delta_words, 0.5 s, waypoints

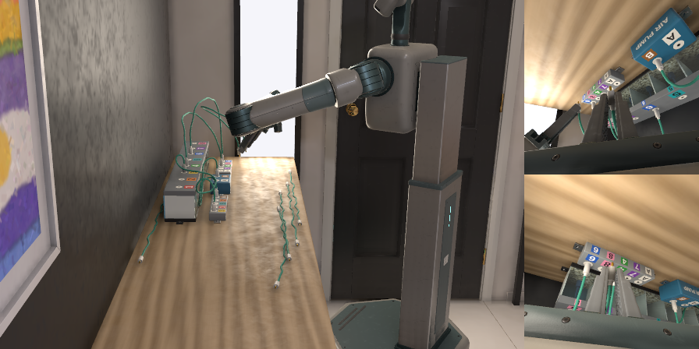R -89 736 2818, -58 78 -24, 38 0 -93, 12. L -60 658 2601, -45 77 45, -70 0 -71, 12. Base. Camera 827, 0 29 96, 100 -1 0

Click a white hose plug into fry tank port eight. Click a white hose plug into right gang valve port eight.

R left 68 down 21 near 9 tipnear 2 cw 7 tipleft 6 close 12 L left 19 up 10 away 56 tipaway 7 ccw 19 tipleft 10 close 12 B500500500
